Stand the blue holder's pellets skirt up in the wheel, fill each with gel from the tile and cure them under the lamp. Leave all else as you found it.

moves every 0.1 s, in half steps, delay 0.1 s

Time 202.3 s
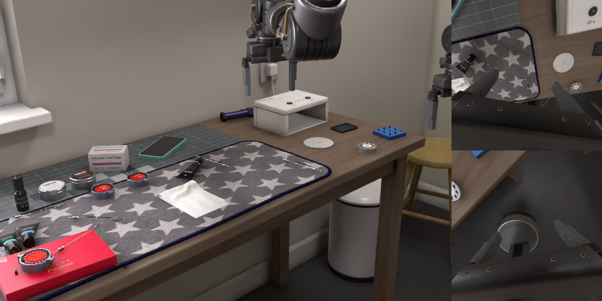C521 R642613568500600500597500526110e675559497 L529592585500600500597500526110e543542509

hold
B500500505
B500500517
L499500498 B500500535
R497500499 L496500497 B500500552
L494500496 B500500564
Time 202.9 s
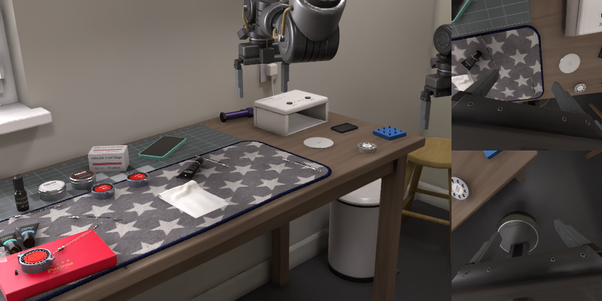C521 R636613569500600500595500532110e673559500 L521592579500600500595500532110e540542505

R495498498 B500500570
B500500572
B500500567
R503500501 B500500559
B500500546
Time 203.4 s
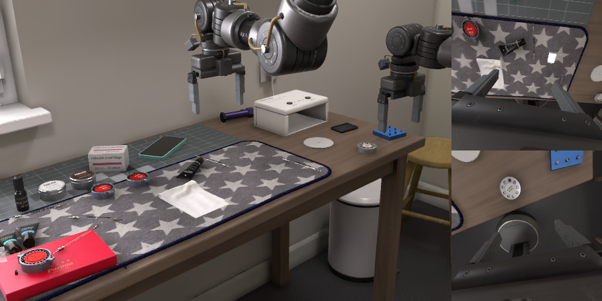C521 R607613569500600500584500554110e661559511 L493592551500600500584500554110e531542485

B500500530
R503500501 L501500502
R505500502 L504500505
hold
hold
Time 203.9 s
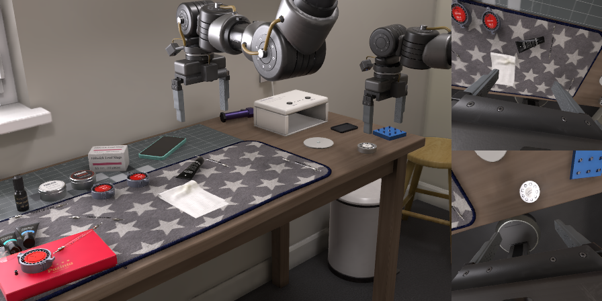C521 R599613568500600500580500560110e656559515 L487592542500600500580500560110e528542476

hold
L496500497
hold
hold
R500500500
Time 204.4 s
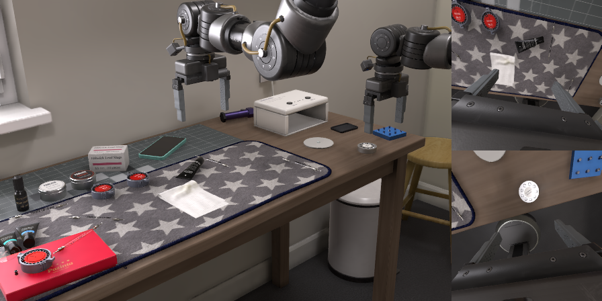C521 R599613568500600500580500560110e656559515 L487592542500600500580500560110e528542477

hold
hold
R505500520504504503460
R513502545509508505460
R525506579515514508460
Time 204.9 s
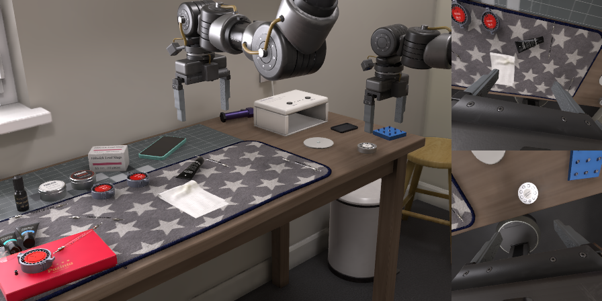C521 R600613570499600501581500558100e656559515 L487592542500600500580500560110e528542477

R532508602520518510460
R537506618524520513460
R537506622524520513460
R535506618524520513463
R534504615524520513500
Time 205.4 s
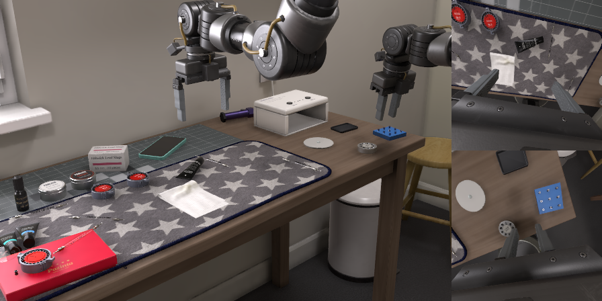C521 R608614596492598519589499545028e656558520 L487592542500600500580500560110e528542477

R529502592520516510500
R522502567515512508500
R510502535
R504500513
hold
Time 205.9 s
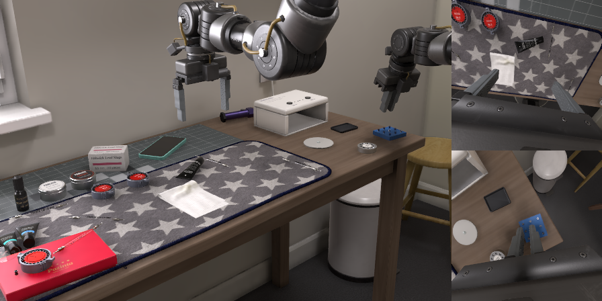C521 R613615613488594532593500536013e654557526 L487592542500600500580500560110e528542477

hold
hold
R500512491
R502524481
R502544468
R504552462
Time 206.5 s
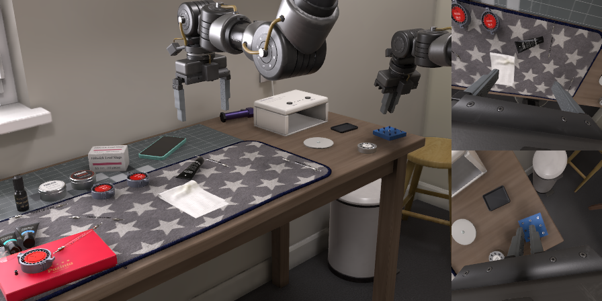C521 R614617612488594532593500536013e654558525 L487592542500600500580500560110e528542477

R502552468
R503540483
R502524495
hold
hold
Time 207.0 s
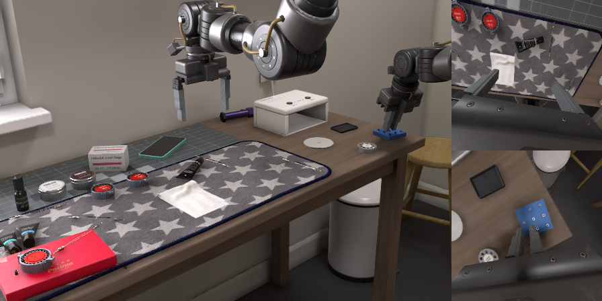C521 R614628606488594532593500536013e655558521 L487592542500600500580500560110e528542477

hold
R499506498
R499512498
R500512500
R501506502
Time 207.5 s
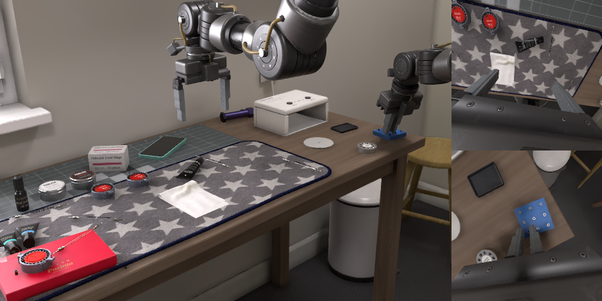C521 R614629606488594532593500536013e655558521 L487592542500600500580500560110e528542477

R500504500
hold
hold
hold
R500500500500500500494
hold
